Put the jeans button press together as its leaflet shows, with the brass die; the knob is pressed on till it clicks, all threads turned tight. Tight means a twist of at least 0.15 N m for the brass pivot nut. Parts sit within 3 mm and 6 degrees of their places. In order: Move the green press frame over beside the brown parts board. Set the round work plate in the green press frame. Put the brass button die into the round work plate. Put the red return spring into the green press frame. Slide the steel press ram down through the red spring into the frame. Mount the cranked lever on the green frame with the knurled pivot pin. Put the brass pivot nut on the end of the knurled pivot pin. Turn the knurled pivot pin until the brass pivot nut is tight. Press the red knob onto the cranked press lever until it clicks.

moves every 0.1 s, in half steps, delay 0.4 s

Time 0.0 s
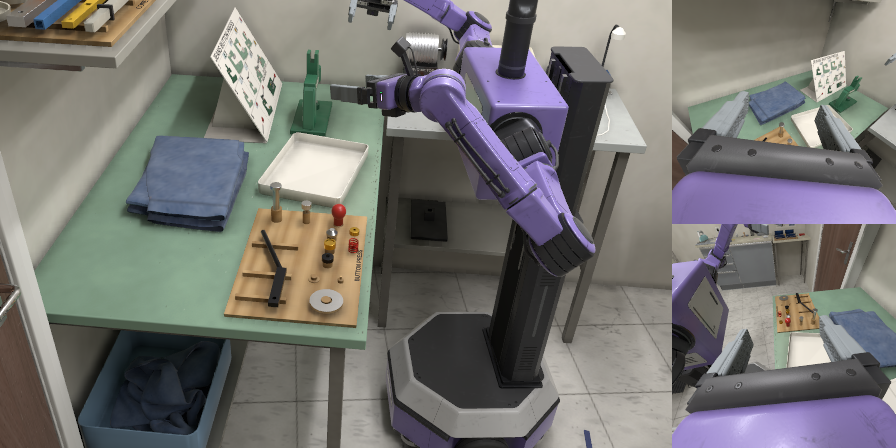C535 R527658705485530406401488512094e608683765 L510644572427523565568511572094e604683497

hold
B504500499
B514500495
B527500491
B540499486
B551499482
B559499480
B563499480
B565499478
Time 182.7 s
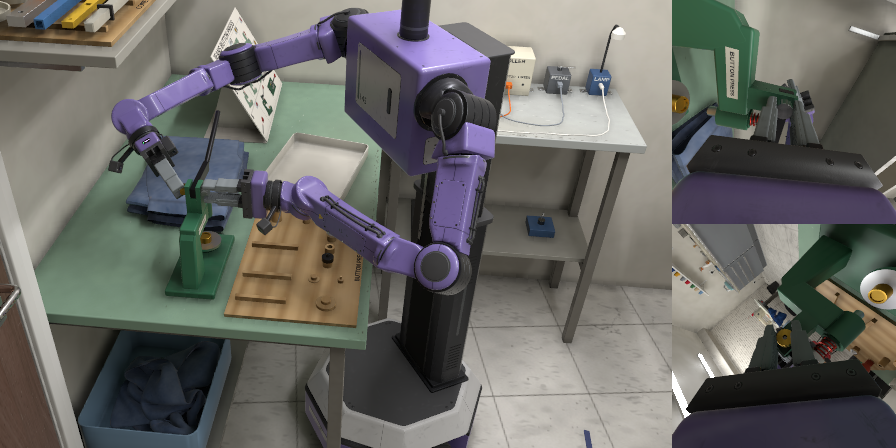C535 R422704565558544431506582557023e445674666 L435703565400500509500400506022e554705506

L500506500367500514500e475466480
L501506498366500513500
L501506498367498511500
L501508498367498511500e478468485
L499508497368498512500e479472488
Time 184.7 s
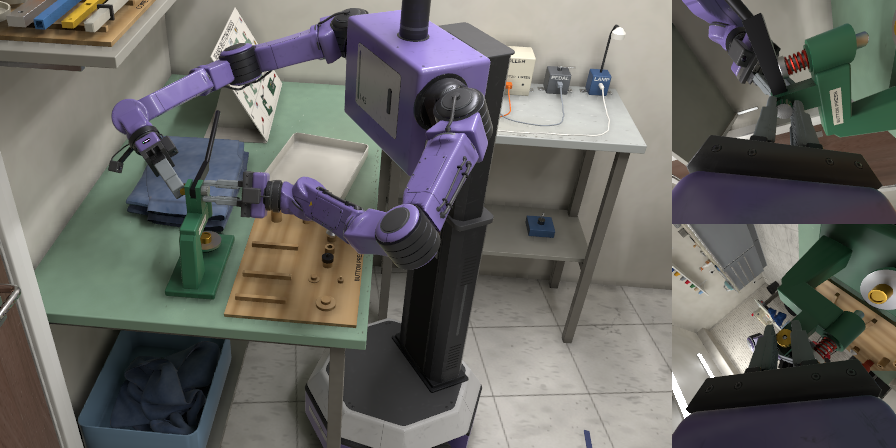C535 R422704565558544431506582557023e445674666 L435703566400499509494584445022e535678494

L501504496456498504500
R501500498500500500500 L500500500514500497500
hold
hold
hold
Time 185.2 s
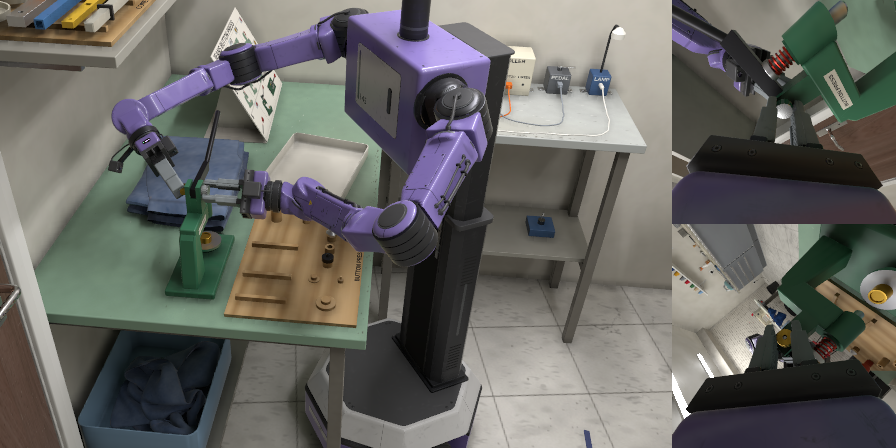C535 R422704565558544431505582557023e445674666 L435703566400499509492561421022e534676494

hold
R500498500513500499500
R502498501526500498500
R502498501539500495500
R502498501544500496500
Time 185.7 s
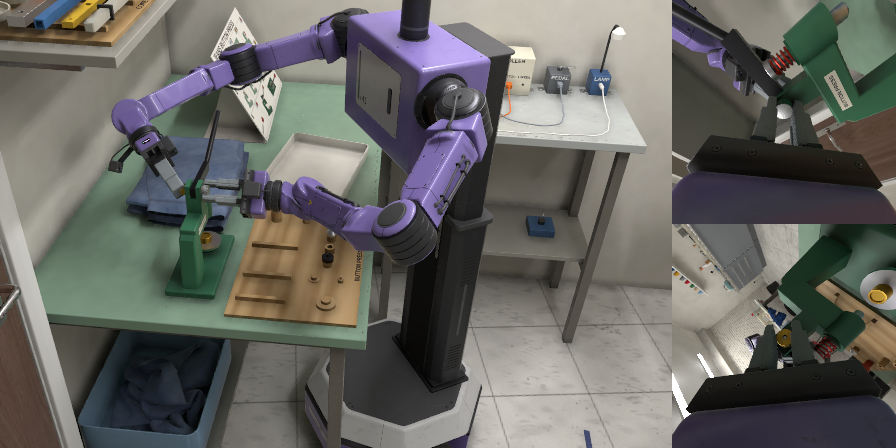C535 R422704565558544431505582557023e445674666 L435703566400500509493567426022e534676494

R502498501547500495500
R502498501547500495500 L501500498
R502498501544500496500
R502498501542500495500
R502500501539500495500
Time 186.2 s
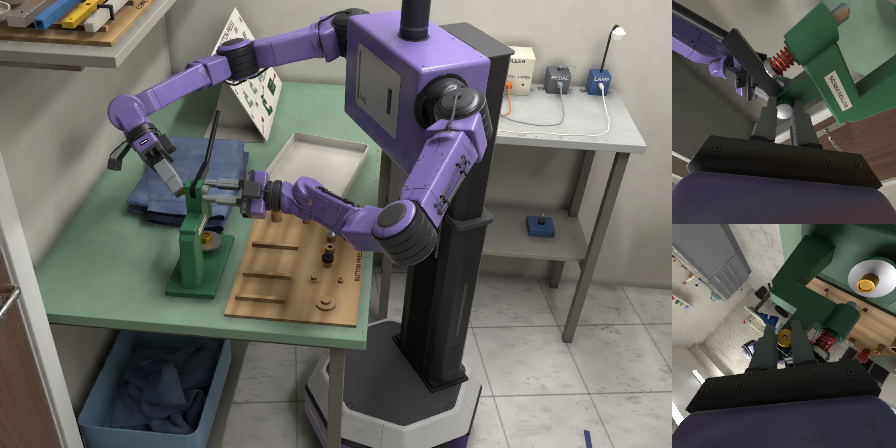C535 R422704565559557443507567574023e444666660 L435703566400500509493568427022e534676494

R502500501537500496500
R500500500531500497500
R500500500526500498500
hold
R500502500509502501500
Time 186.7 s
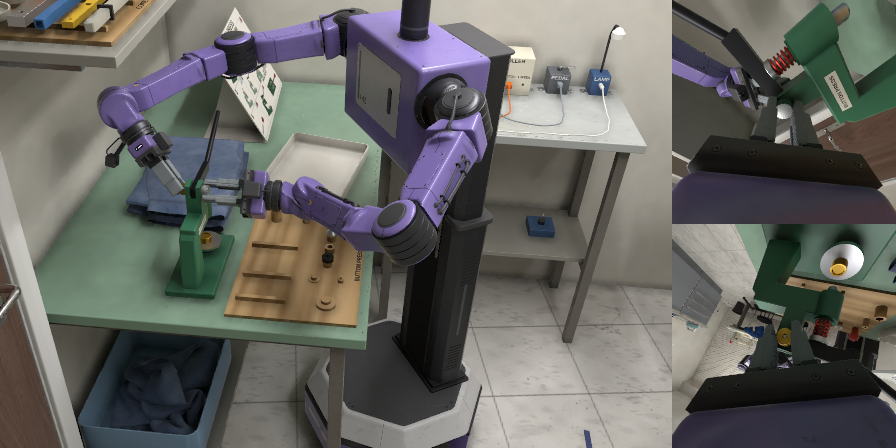C535 R423704566561570464508539592022e446658646 L435703566400500509493568427022e534676494

hold
hold
hold
R501502498500500500513 L501500498500500500514
hold
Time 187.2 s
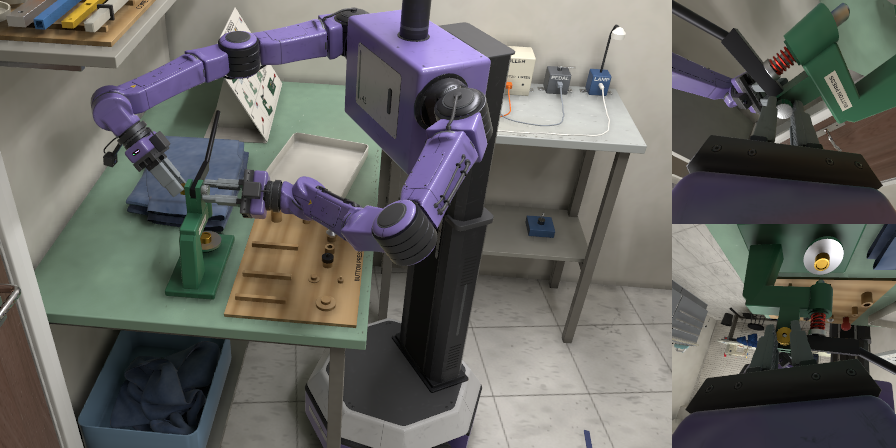C535 R423704566562574474509526596021e448656640 L435703566400500509493568427022e534676494

hold
hold
hold
hold
hold
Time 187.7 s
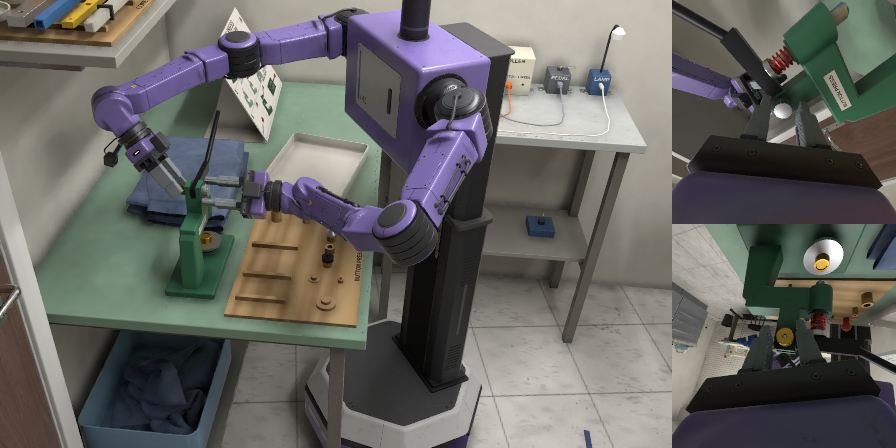C535 R423705566562574474509526596034e448657640 L435703565400500509493568427036e534676494

hold
hold
L499500502
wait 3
R500500500487500501500
R499500497474500502500
R498500499462500503500 L500500500
R498498499456500504500
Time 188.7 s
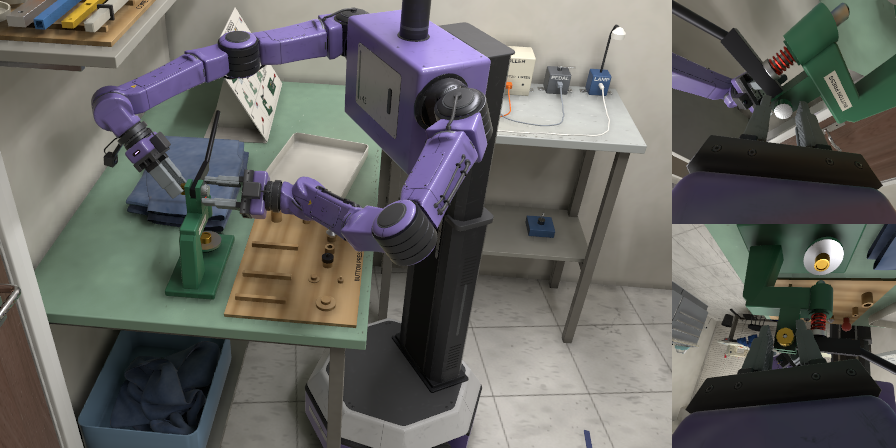C535 R423705566562574474509526596034e448656640 L435703566400500509493568427036e534676494

R498496499453500505500
R499496497453500505500
R501498498456502504500
R499498497458502505500
R500498500462502503500
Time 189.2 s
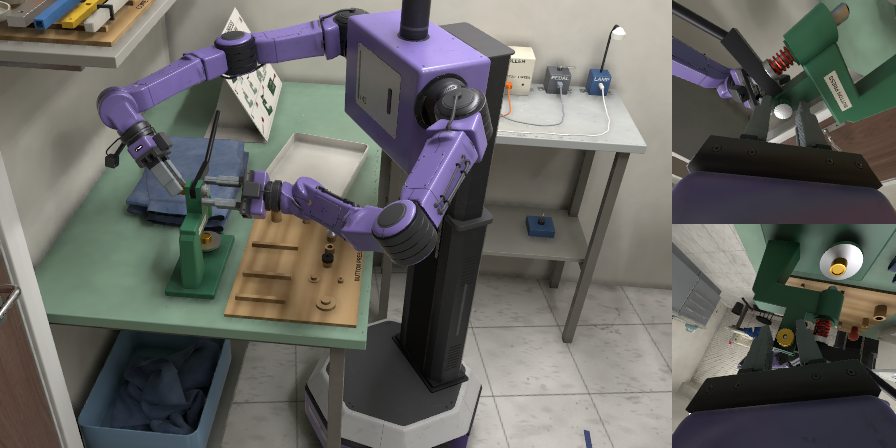C535 R423704566560567456508550586034e444662653 L435703566400500509493568427036e534676494

R498498499463500504500
R500498500467500502500
R501498498474500502500
R500498500483500500500
hold
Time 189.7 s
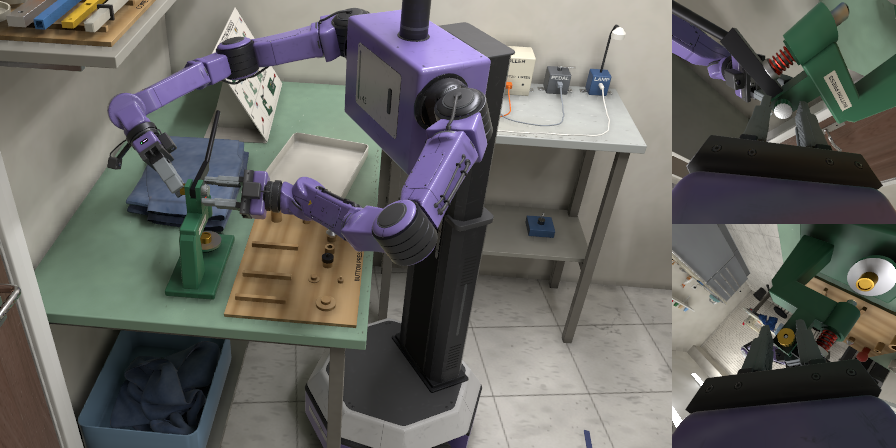C535 R422704565558552437506574567034e444670664 L435703566400500509493568427036e534676494

R500500500
hold
hold
R500500500500500500466 L500500500500500500464
hold
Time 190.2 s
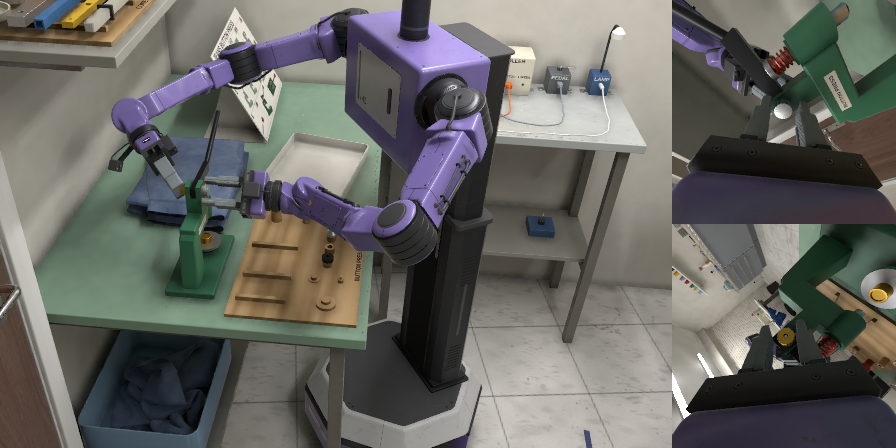C535 R422704565558544431505582557034e445673666 L435703566400500509493568427036e534676494

hold
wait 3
R500498500514500497500
R500498500528500497500
R500500500539500495500
R502500501545500494500
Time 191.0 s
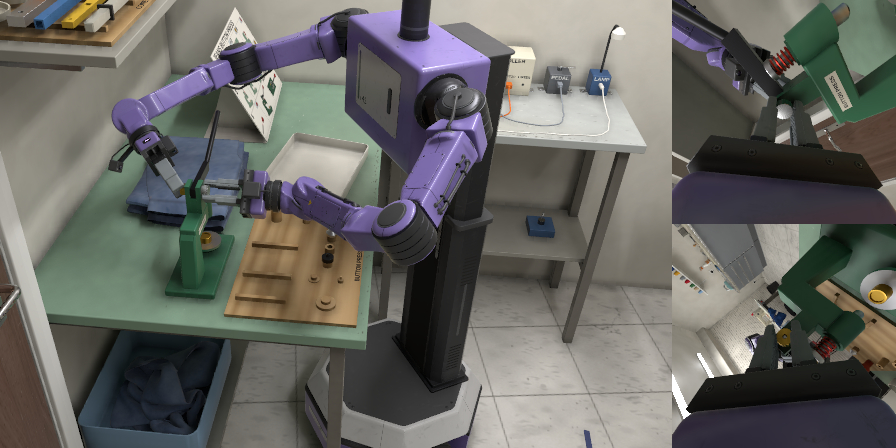C535 R422704565558544431505582557022e445673666 L435703566400500509493568427022e534676494

R502500501545500494500
R502500501548500494500
R502500501547502495500
R502500501547502495500
R502500501542502495500
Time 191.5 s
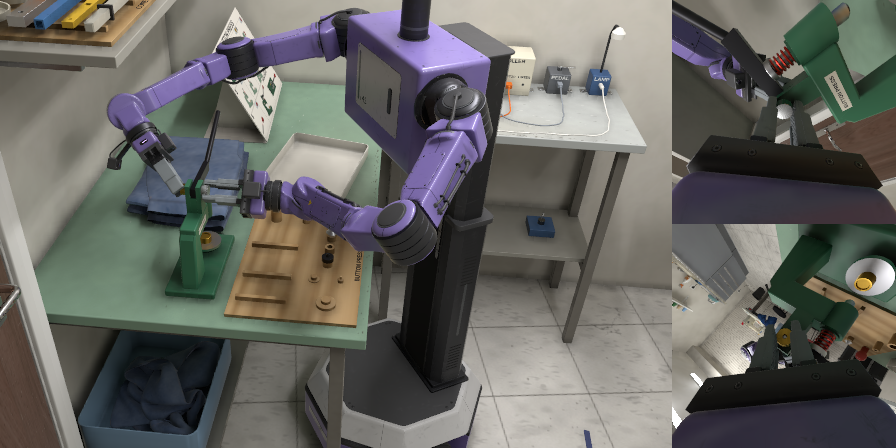C535 R422704566559558445506565576022e444666660 L435703566400500509493568427022e534676494

R500500500539502495500
R500500500534500496500
R500502500528500497500
R500502500518502498500
R500502500511502498500
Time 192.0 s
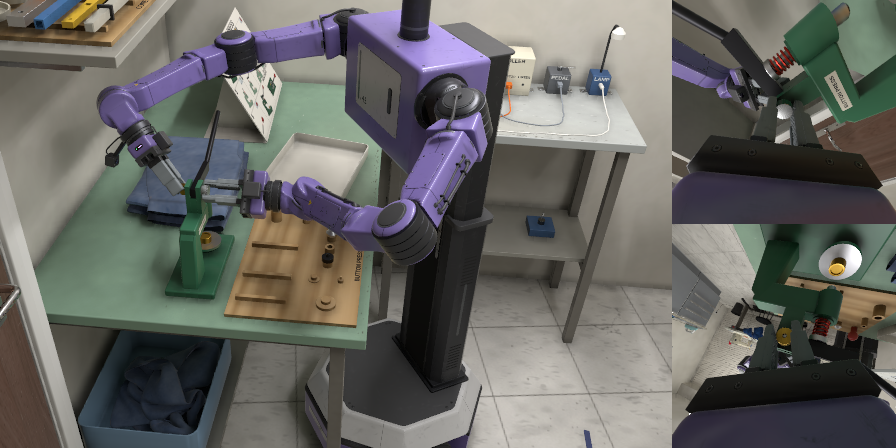C535 R423704566561571465508539592023e445658647 L435703566400500509493568427022e534676494

hold
hold
hold
R501500498502500501511 L501500498500500500514
hold
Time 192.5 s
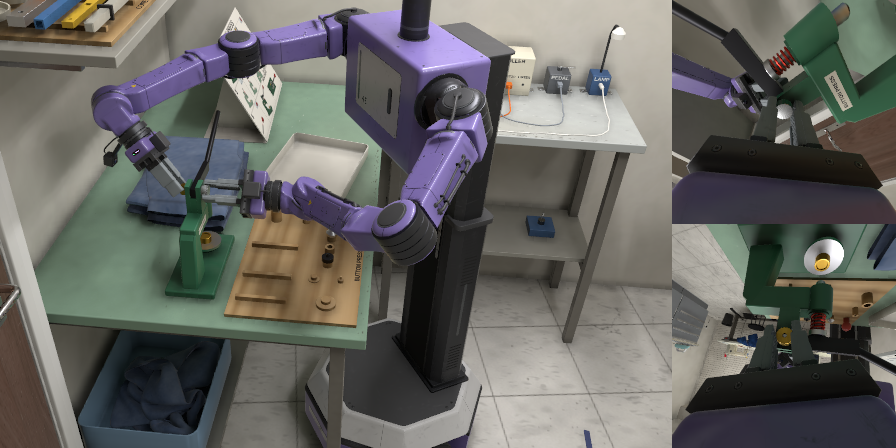C535 R423704566562574474509526596023e448656639 L435703566400500509493568427022e534676494

hold
R500500500 L500500500
hold
hold
hold
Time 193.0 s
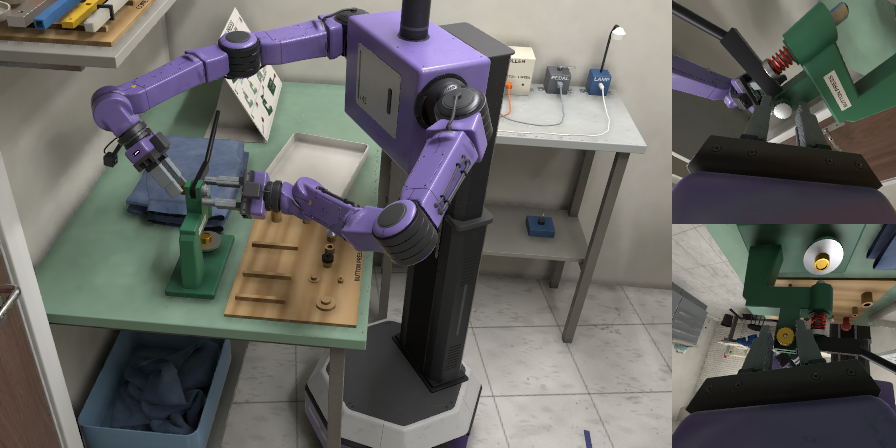C535 R423704566562574475509526596034e448656639 L435703565400500509493568427036e534676494

hold
R496496502493500500500 L518498498
R492490504487500501500 L538498497
R487484508482500502500 L565500493504504501500e551504479
R483476510479500503500 L580502492509506501500
R473462518474500502500 L591506487515504503500
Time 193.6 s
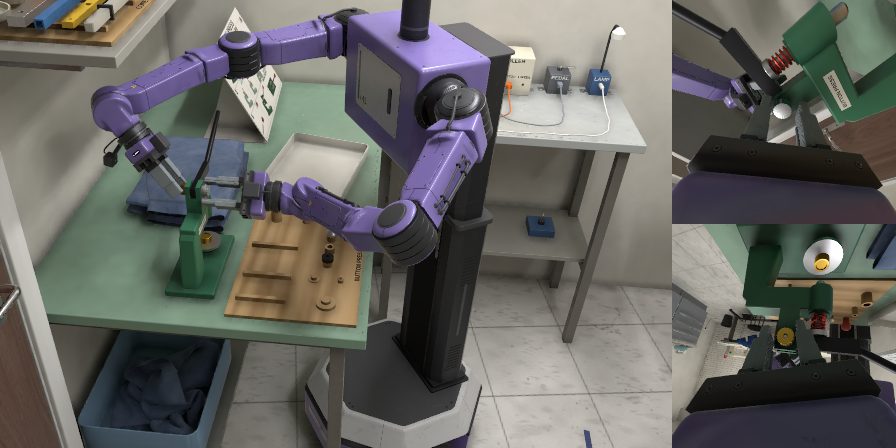C535 R422704566562574474509526596034e448656639 L436703565400500509493568427036e534676494

R468450522473500504500 L591510487518502502500
R480440518469500503500 L575512486516498501500
R506438506466500504500 L555510487
R531438490459500504500 L530508491
R550438476456502504500 L513504495
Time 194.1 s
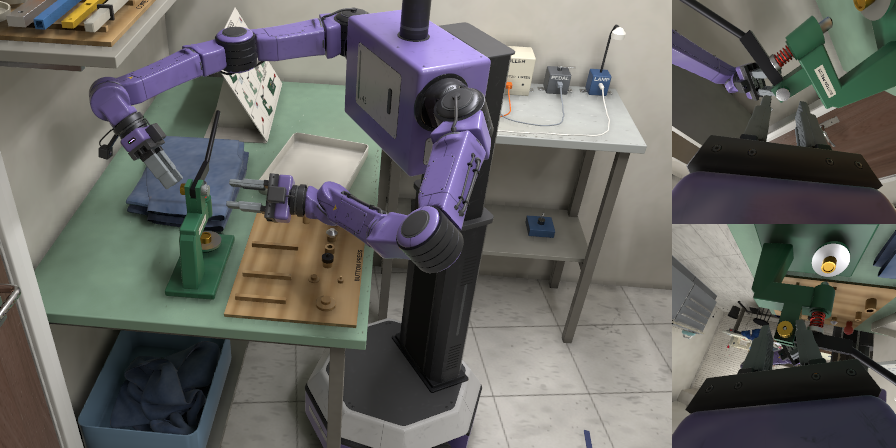C535 R418698569561570462508542590034e445656648 L452704563401498511491573432036e547676489

R561440467454502503500 L503502499502500501500
R567440466453502502500
R569442469451502501500 L500500500
R571442478452504499500
R572444490455504499500
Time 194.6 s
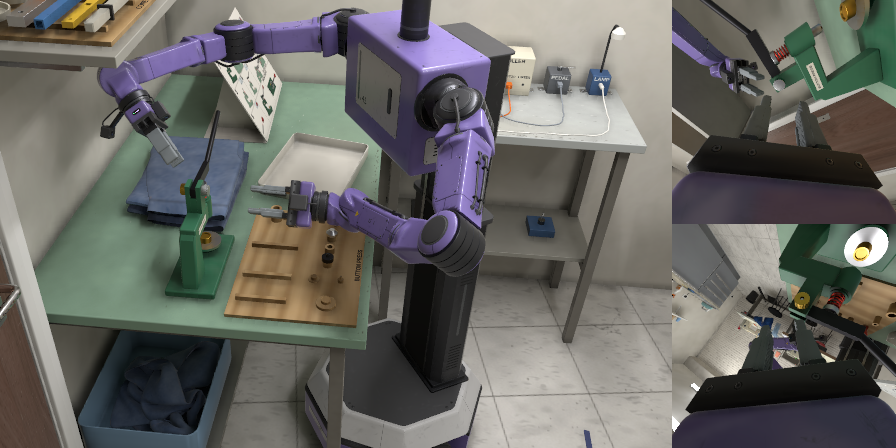C535 R424685567558558443507567574034e442659665 L460705562401497511491575435036e553676488

R571448502461502498500
R563458511471500497500
R550468512479500498500
R530482509
hold
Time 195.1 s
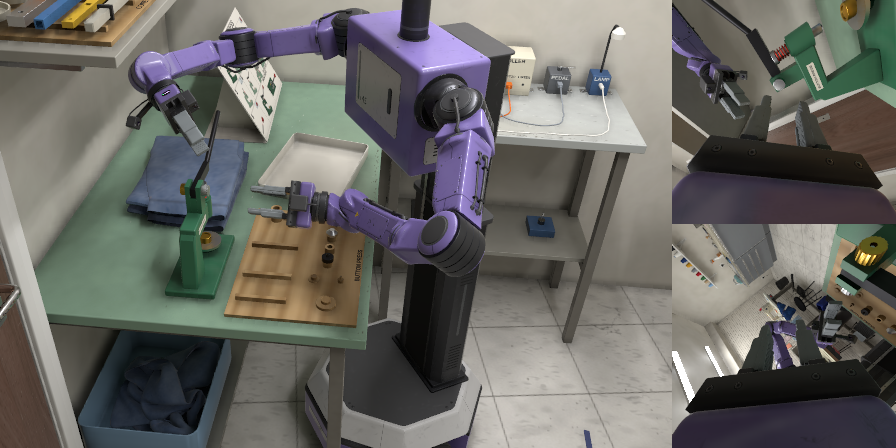C535 R439673563557536426508588548034e444668678 L460706562401497511491576435036e553677488

hold
R500500500
hold
hold
B493500500
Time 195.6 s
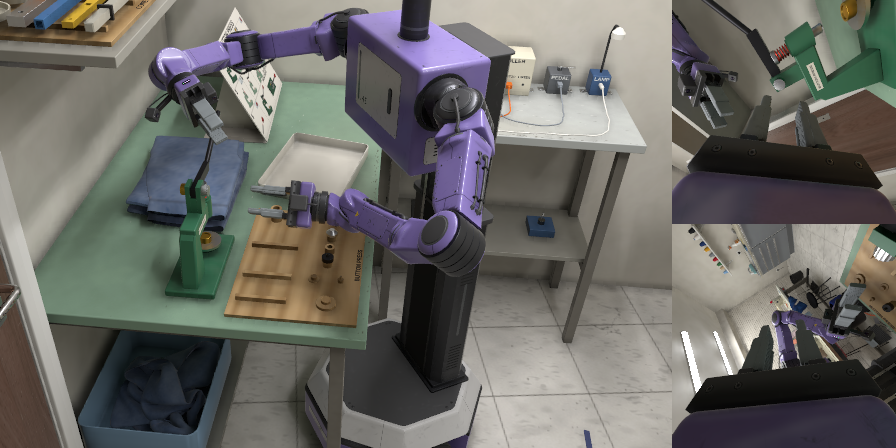C535 R446668564557528423509591540034e446671683 L460706562401497511491576435036e553677488

B480500500
B466500500
B454500500
B444500500
B438500500
B437500500
B438500500
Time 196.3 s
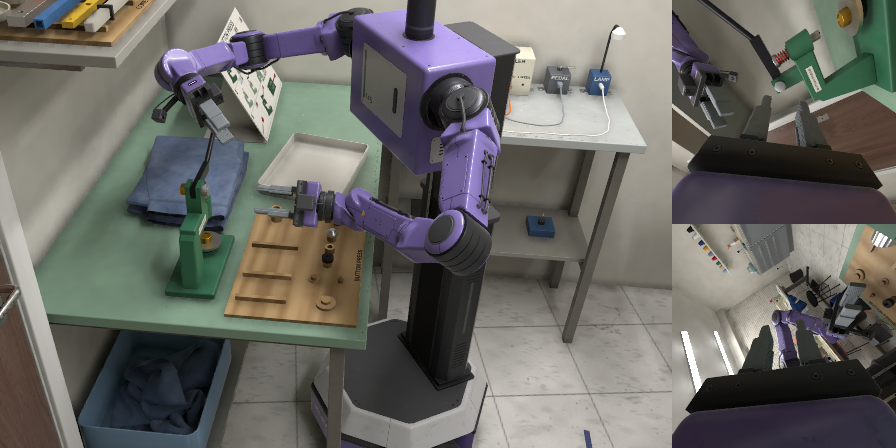C535 R453669568557528423509591540034e457671688 L467706565401497511491576435036e564677493

B443500500
B451500500
B463500499
B476500499
hold
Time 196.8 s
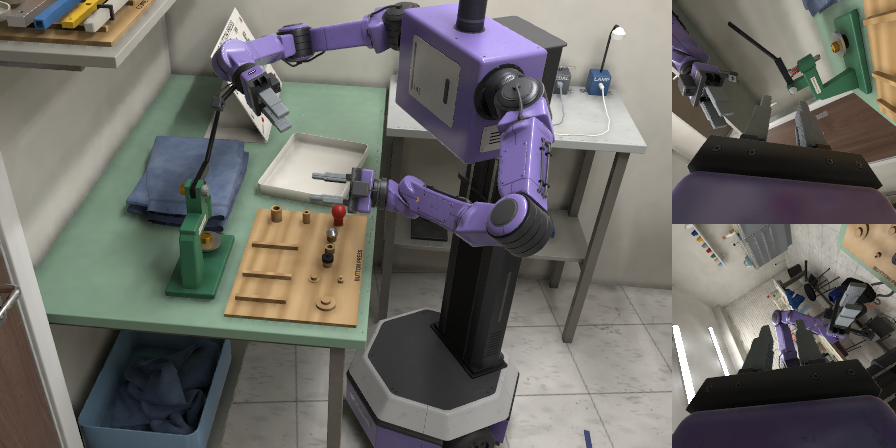C535 R483668582557528423509591540034e486671701 L497705579401497511491576435036e593677506

hold
hold
hold
hold
hold
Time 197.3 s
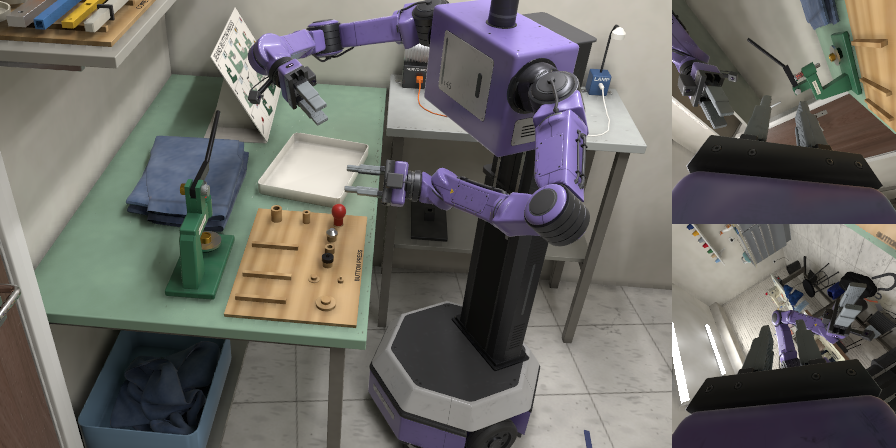C535 R496668588557528423508591540034e496671705 L510705585401497511491576435036e603677510

hold
hold
R501508503500500507518
R504514508500498514500
R507524512502496526500
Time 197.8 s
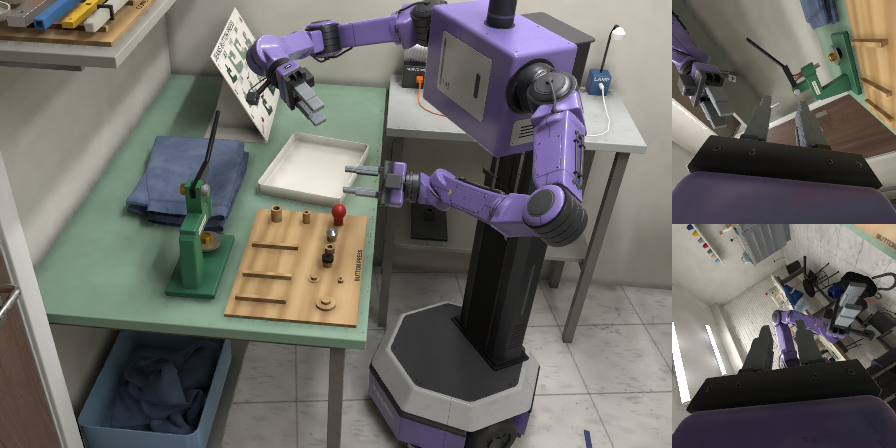C535 R496668587557528423509591540034e496671705 L510705585401497511491576435036e603677510

R505534513502496533500
R507544514502496540500
R506550516503496546500
R507556519504494548500
R507560522504494548500
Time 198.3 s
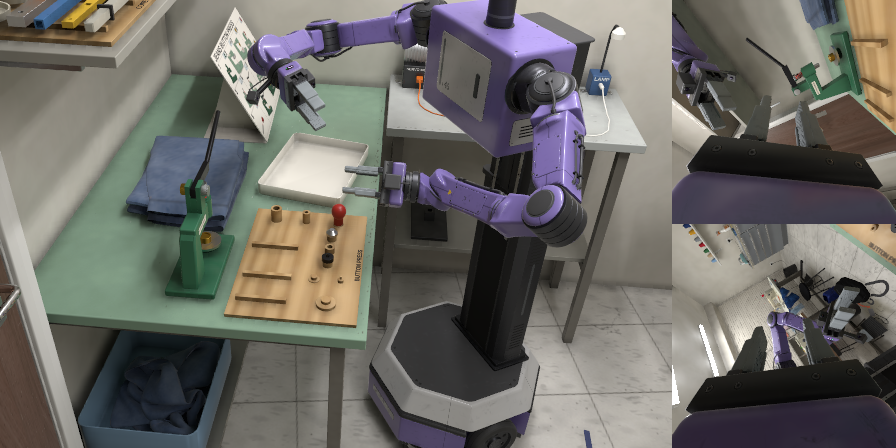C535 R496671589555534423499592540052e496670707 L510705585401497511491576435036e603677510

R508568524503496546500
R509572526503496546500
R511576529505496547500
R513578531506498548500
R516578533506498548500
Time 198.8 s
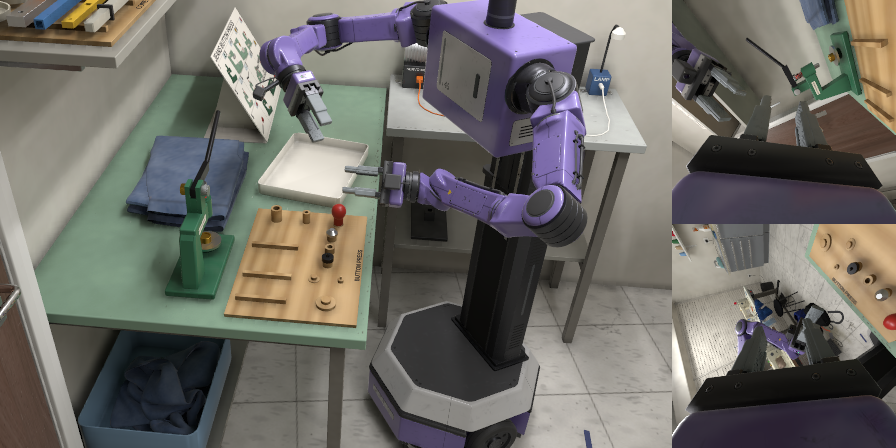C535 R498683592543552426467585540052e498668714 L510706584401497511491576435036e603677510

R518578534506498545500
R520574535506496545500
R521570536507496546500
R524564536506496548500e519506530
R525558534506496548500
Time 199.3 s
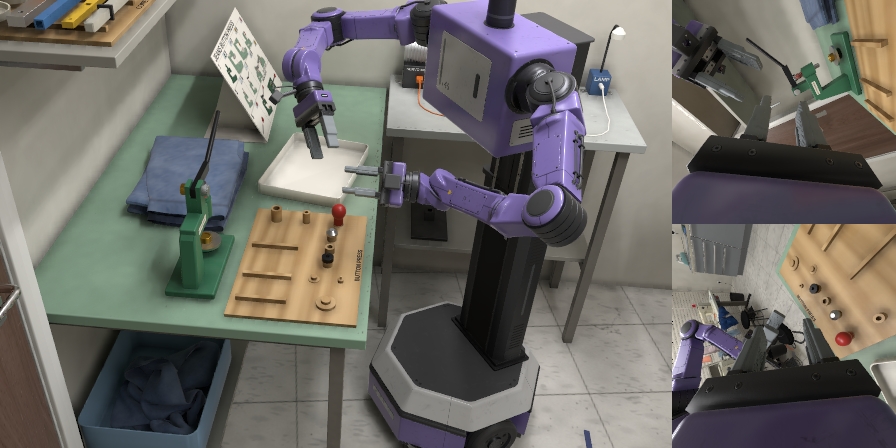C535 R500700599523566428439567542052e501667722 L510706584401497511491576435036e603677510

R525554531505496547500
R523548530506494545500
R521546526506494545500
R518544520505494542500
R515548510505494539500
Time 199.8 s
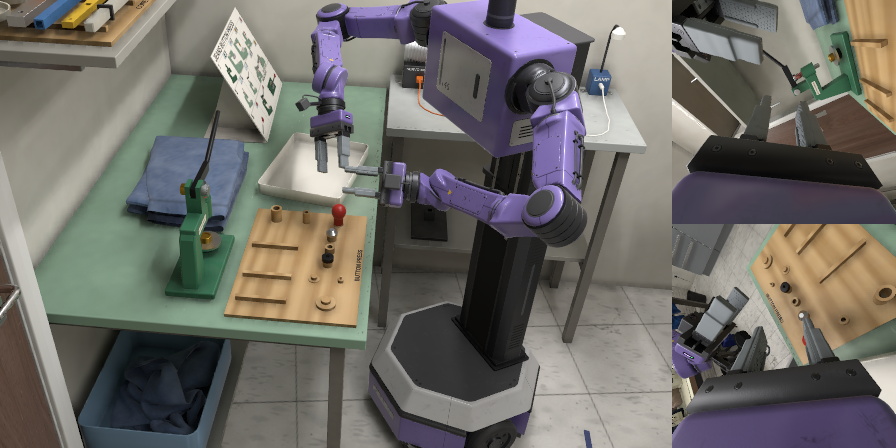C535 R505715607500573431418540542052e505668728 L510706585401497511491576435036e603677510

R511548502504496534500
R505548496504496527500
R500544490502498518500
R498530492
R498514496499500504500
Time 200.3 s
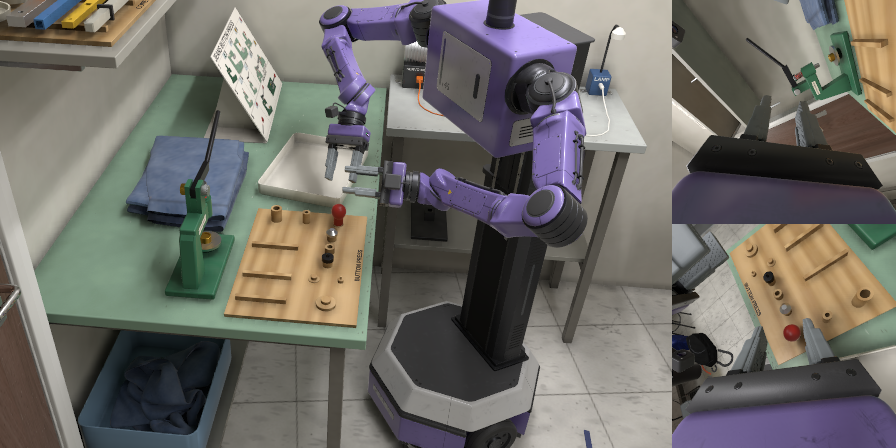C535 R509725611480572433408511538052e507672729 L510705585401497511491576435036e603677510

R500504500
hold
hold
hold
hold
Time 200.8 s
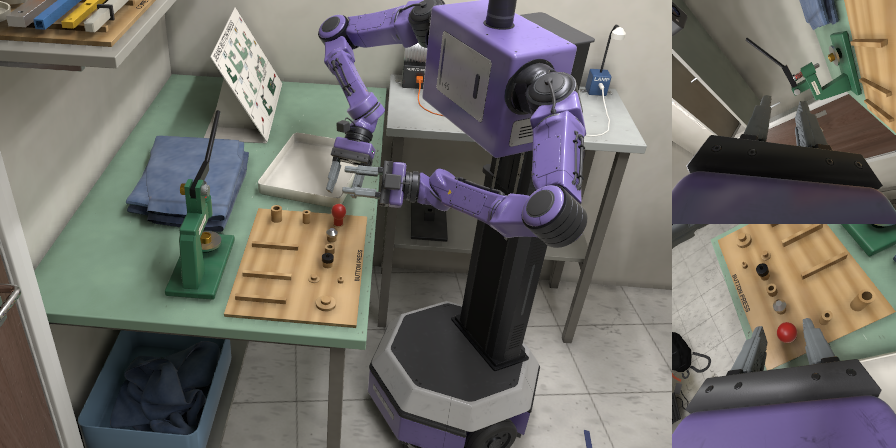C535 R509732610473570433407500537052e507676727 L510706584401497511491576435036e603677510

R497516493
R493534486
R490554479e501534477
R489560478
R492556480
R495546487
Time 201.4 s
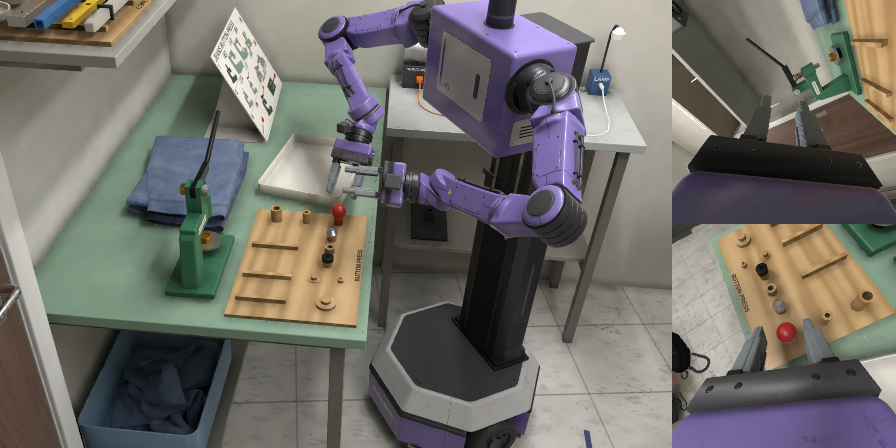C535 R509734609473570433407500537052e506677725 L510705585401497511491576435036e603677510

R498528492
R499514497
hold
hold
hold
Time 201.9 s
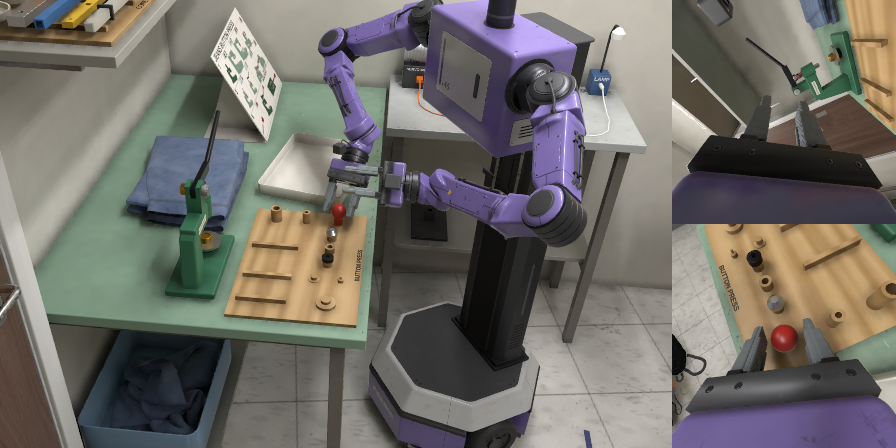C535 R507746605473570433407500537052e507684721 L510706584401497511491576435036e603677510

R500500500500500500460
R500500500500500500460
R500500500500500500460
R500500500500500500490
R500500500500500500490
R500500500500500500490
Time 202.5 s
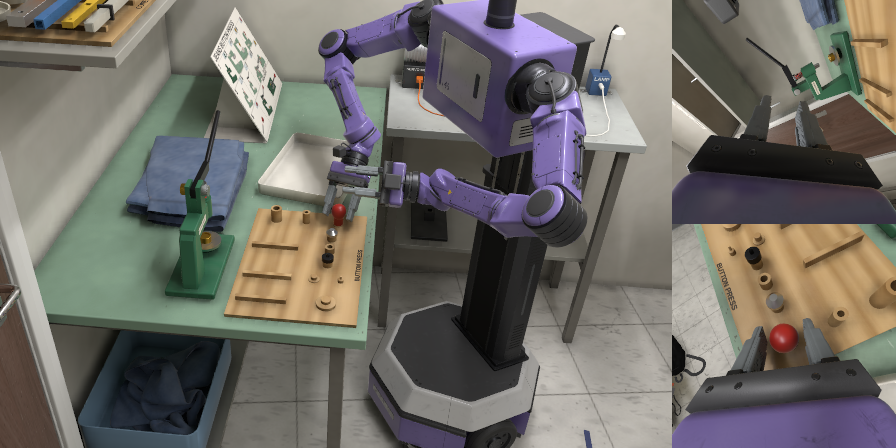C535 R507746605473570433407500537036e507684721 L510706584401497511491576435036e603677510

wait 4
R500480500
R499460502
R494436501497506498500
R489424505492512494500
R472418510485520490500
R454420517481526485500
R435430524478530483500
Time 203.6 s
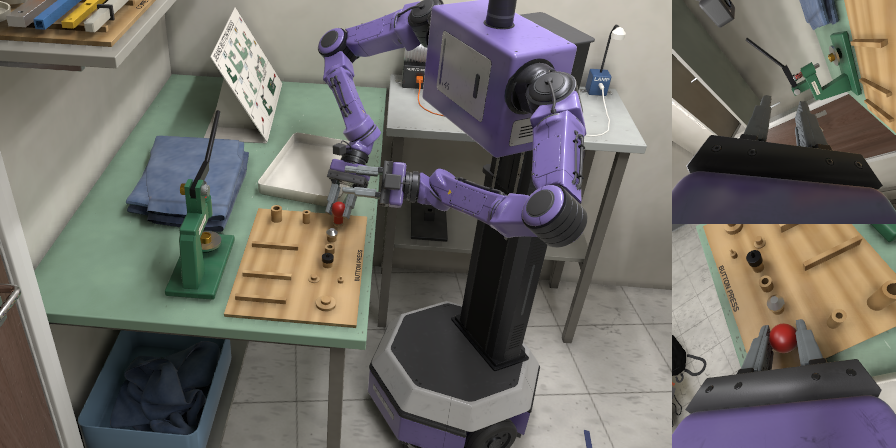C535 R507742605473570433407500537035e506681721 L510706584401497511491576435036e603677510

R423440528476532482500
R418448529475534483500
R415452529475534483500
R413454528475534483500e520488531
R413456528475534483500
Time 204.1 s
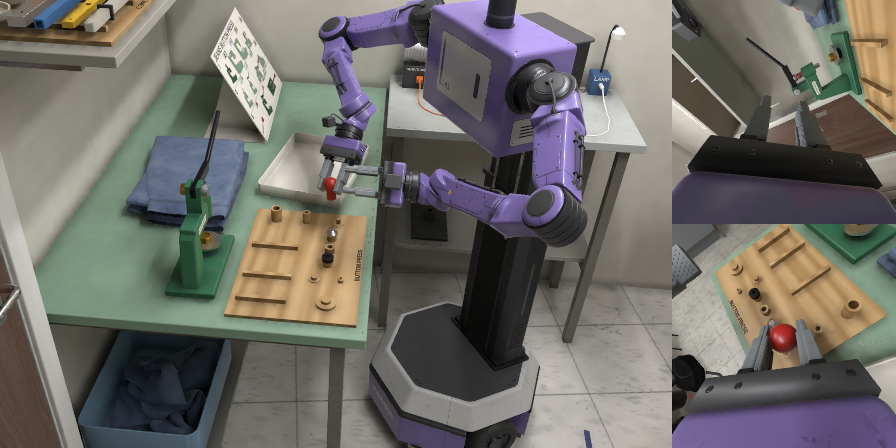C535 R498725608468564430416514552035e508675729 L510706585401497511491576435036e603677510

R415456529475534483500
R419456530475534483500
R424454531475532483500
R428452531473532482500
R433448532472532484500
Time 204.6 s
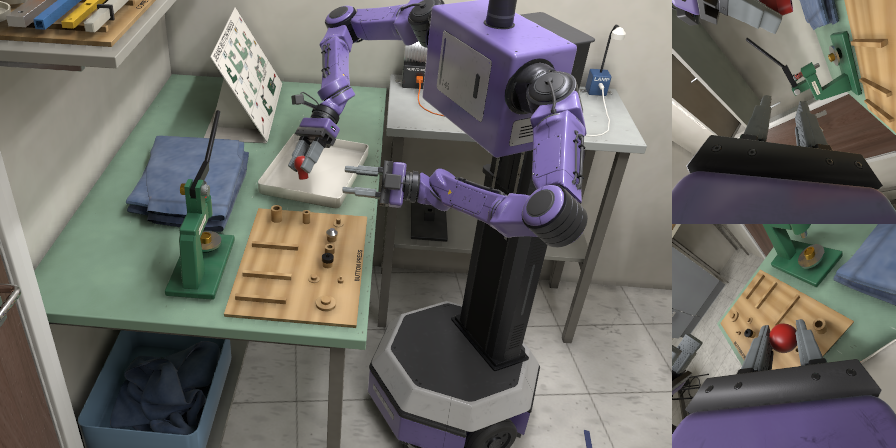C535 R480715614458556429435536566035e512671736 L510705584401497511491576435036e603677510

R438446535472534484500
R443444538474534485500
R446444541475532483500
R448444542473532482500
R449446543472532484500
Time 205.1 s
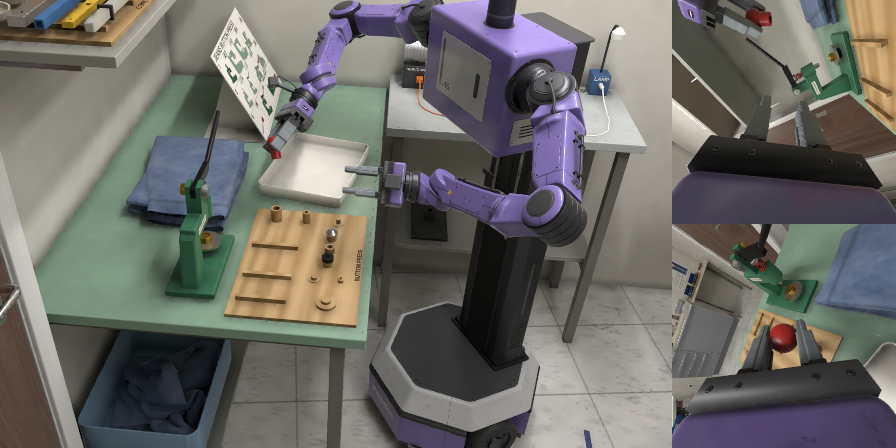C535 R463705620448549430458557571035e514668740 L510706584401497511491576435036e603677510

R451448544472532484500
R454450544474532485500
R453454541475532483500
R454458536477530484500
R455466530477528484500
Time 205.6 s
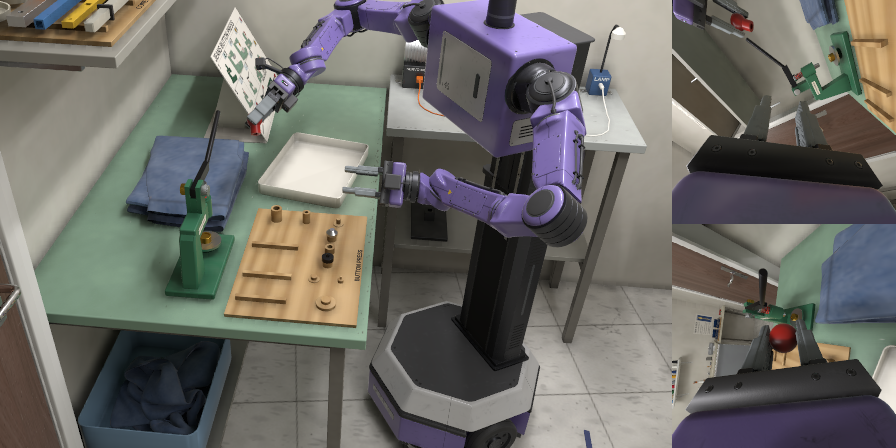C535 R451693629437543435484575565035e517664743 L510706585401497511491576435036e603677510

R458470522479526488500
R459480511481524489500e487514487
R461490500483522489500e480520477
R466502486487516491500e477528473
R473508479492512494500
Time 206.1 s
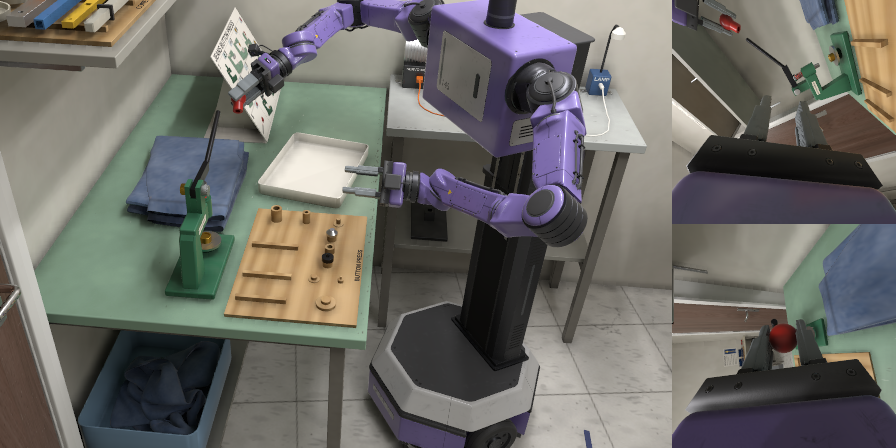C535 R441684637429540443507586551035e517662744 L510706585401497511491576435036e603677510

R483508482495506497500
hold
R499500497
hold
hold
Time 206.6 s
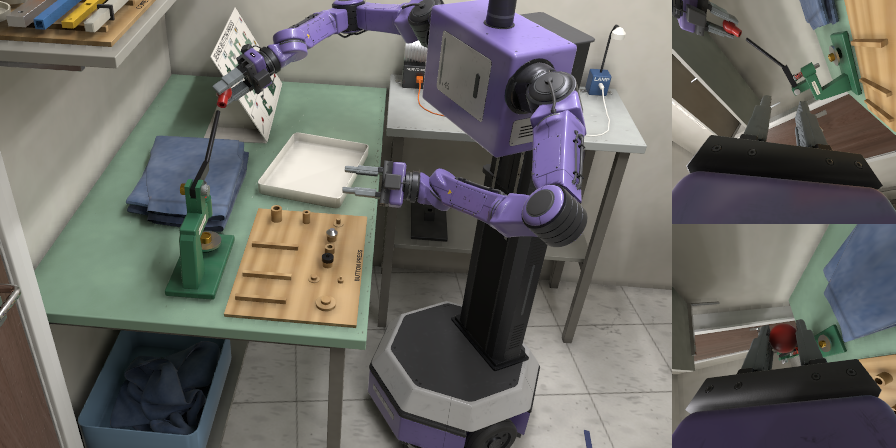C535 R434683636424540448520590540035e513667739 L510706584401497511491576435036e603677510

hold
hold
hold
hold
R501500498
R500502493500502500500
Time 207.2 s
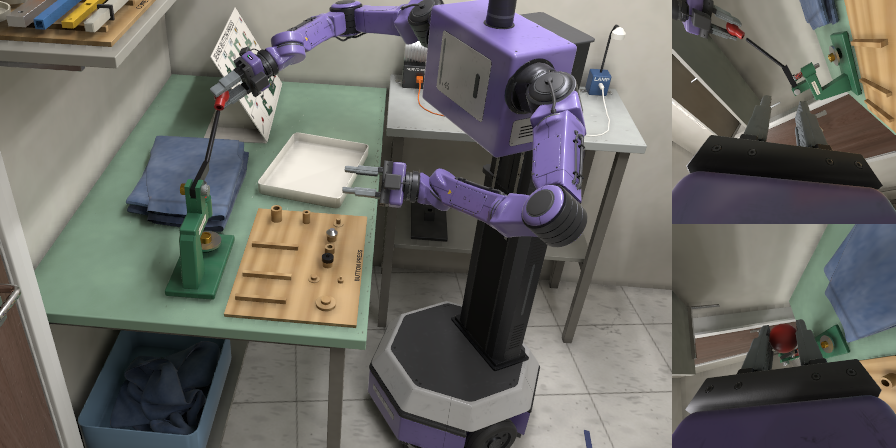C535 R433683635424540448520590539035e512668738 L510706585401497511491576435036e603677510

R501502488
R500504486
R499504487500502500500
R499506487
R498506489
R500506490
R500504490
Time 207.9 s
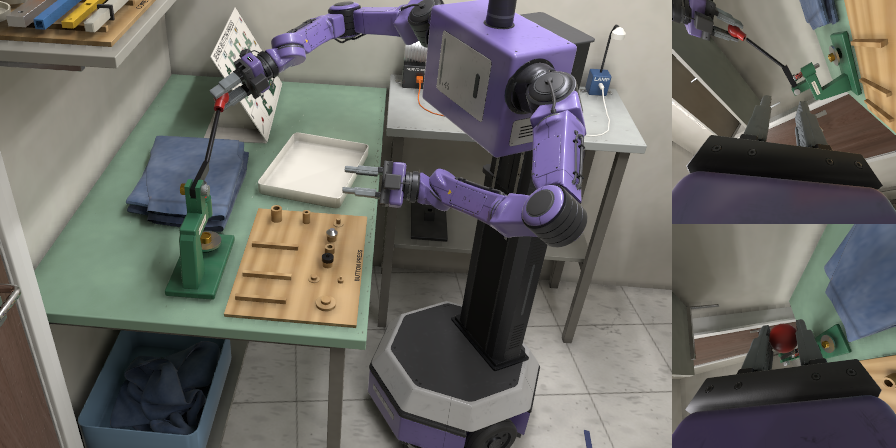C535 R433684633424540449521590539035e511669736 L510706584401497511491576435036e603677510

R499504487
R499504487
R499506487
R500504490
hold
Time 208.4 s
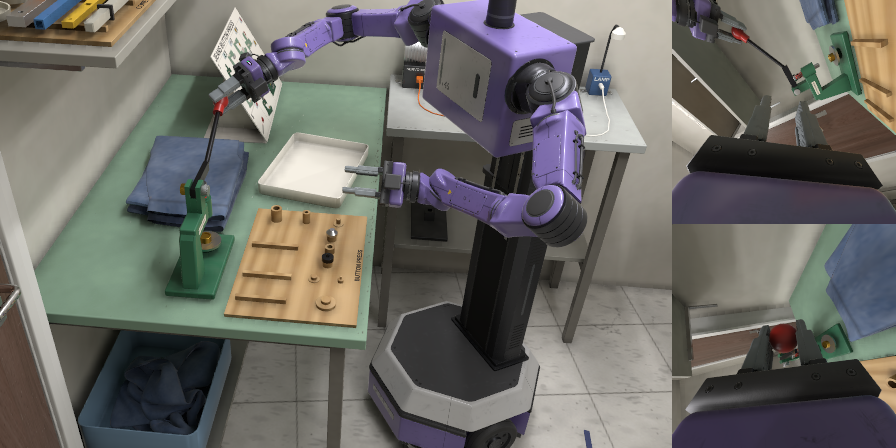C535 R433685630423540450521590539035e510670734 L510706585401497511491576435036e603677510

hold
hold
R500500500
R498502496
R497502493
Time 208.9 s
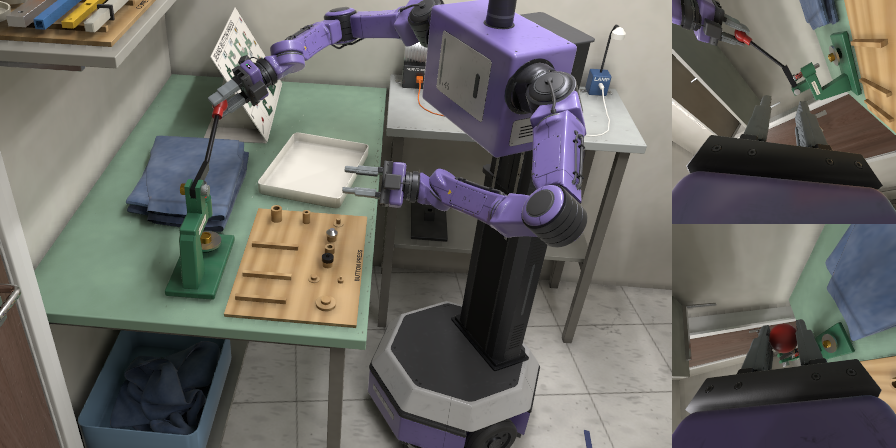C535 R433686628423540450521590539035e509671733 L510706585401497511491576435036e603677510

R497504491
R498504489
R498506484
R498508482
R498508482
R499508480 L499502494
R499502494 B500500500
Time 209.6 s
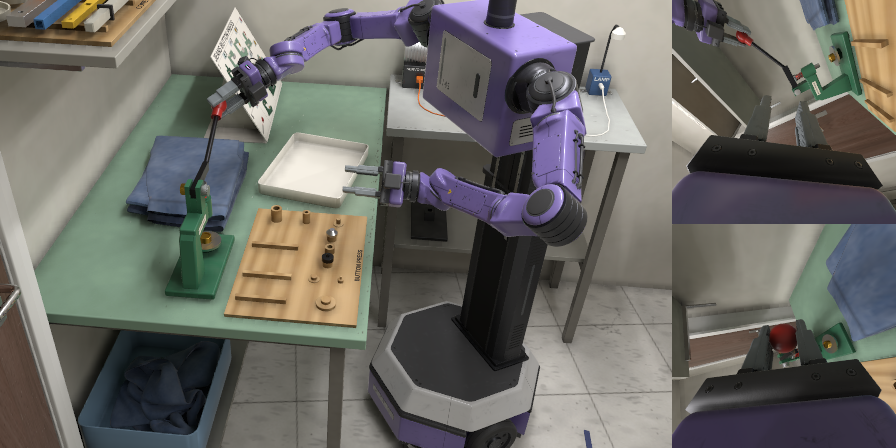C535 R432686628423539450521590539035e508672731 L510705585401497511491576435036e603677510

hold
hold
R501500496
hold
hold
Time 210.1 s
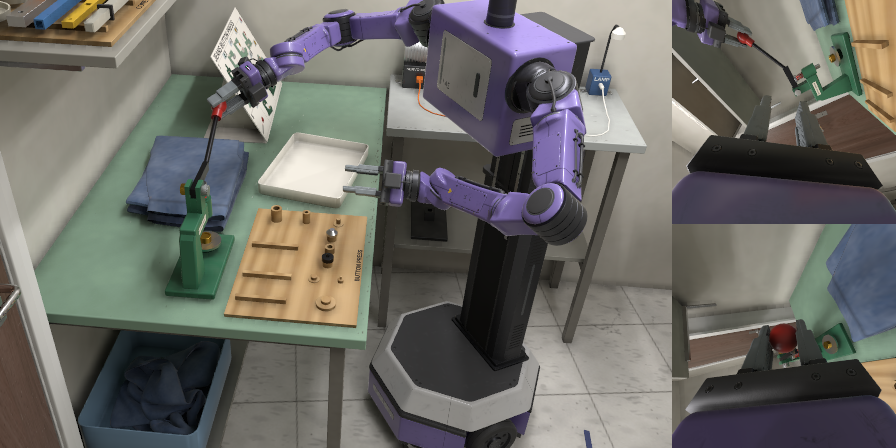C535 R432686628423539450521590539035e508672731 L510705585401497511491576435036e603677510

hold
R503498499
R502496504
R503496507
R502494511
R503494509497500501500
R502498501500500500500
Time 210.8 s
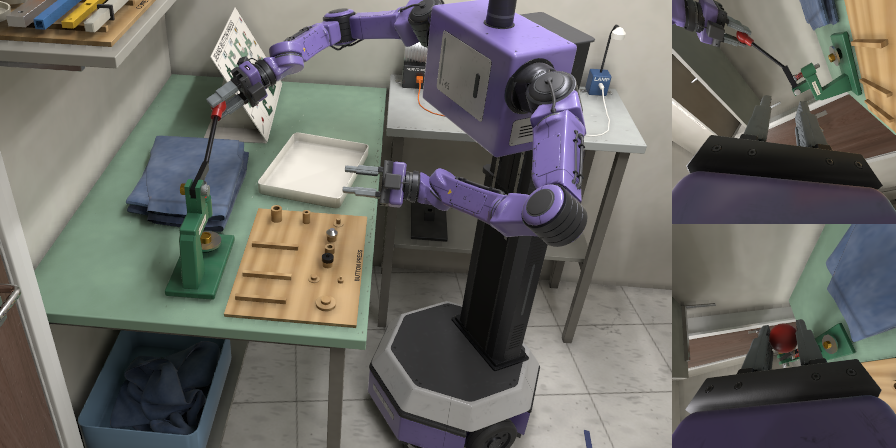C535 R432686628423540450521590539035e508671732 L510706585401497511491576435036e603677510

hold
hold
hold
hold
hold
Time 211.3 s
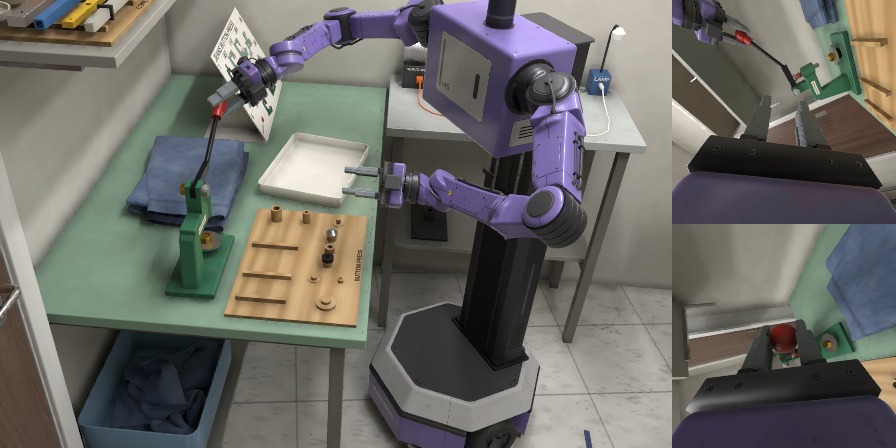C535 R432686628423540450521590539035e508671732 L509706584401497511491576435036e603677510

R499498504499500502514
R501498503
hold
hold
R499502497 L501500498
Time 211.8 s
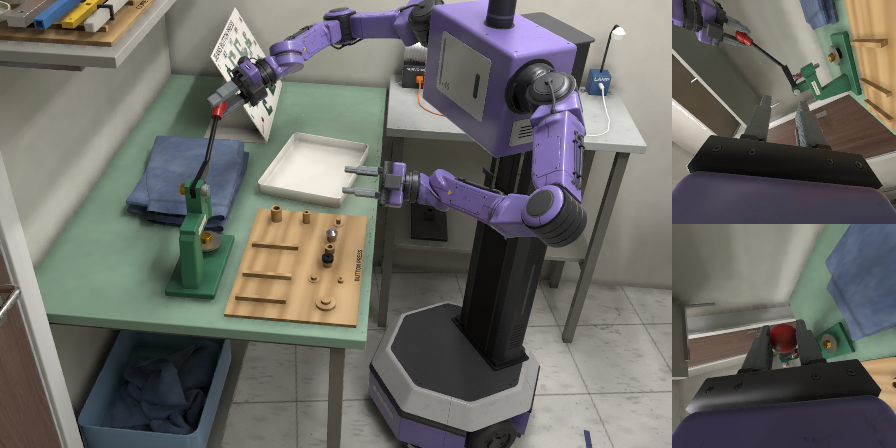C535 R432686628423540450521590539035e509671732 L509706584401497511491576435036e603677510

hold
hold
hold
R500500500498500499460
R500500500498500499460
